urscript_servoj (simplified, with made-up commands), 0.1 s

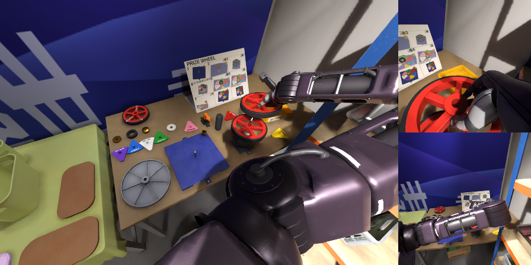R joints 55 132 -83 124 45 -47 130, 225 -582 264, 45 -5 -89, -10 -100 1, 19, tips 13 16 105, 12 59 105, 6 37 53, -9 36 47, -18 35 43. Torso joints 701. Base. Head -48 50. Camera 100 -61 638, 43 -48 -77, -74 -67 0
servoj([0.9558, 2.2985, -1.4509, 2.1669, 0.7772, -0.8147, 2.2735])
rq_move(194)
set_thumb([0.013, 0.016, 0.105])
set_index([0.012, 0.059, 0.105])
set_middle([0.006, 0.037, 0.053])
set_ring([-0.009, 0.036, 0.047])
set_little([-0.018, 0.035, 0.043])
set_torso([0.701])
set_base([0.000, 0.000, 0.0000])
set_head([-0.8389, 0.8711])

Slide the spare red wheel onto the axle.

servoj([0.9938, 2.3040, -1.5225, 2.2454, 0.6851, -0.7839, 2.2844])
rq_move(240)
set_thumb([0.014, 0.029, 0.102])
set_index([0.015, 0.048, 0.102])
set_little([-0.018, 0.035, 0.044])
set_base([0.000, 0.000, -0.0002])
